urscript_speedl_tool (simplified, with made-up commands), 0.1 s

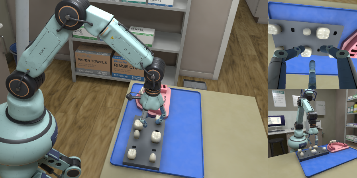R 104 786 857, 1 100 2, 58 -2 81, 48, tips 0 -32 147, 27 16 147, -28 16 147. Base. Camera 905, 3 59 81, 100 -5 0

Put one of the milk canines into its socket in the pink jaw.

speedl(in_tool([-0.154, -0.152, 0.010, 0.00, -0.03, 0.69]), a=5)
rq_move(169)
set_thumb([0.000, 0.000, 0.000])
set_index([0.000, 0.000, 0.000])
set_middle([0.000, 0.000, 0.000])
set_base([0.000, 0.000, 0.00])
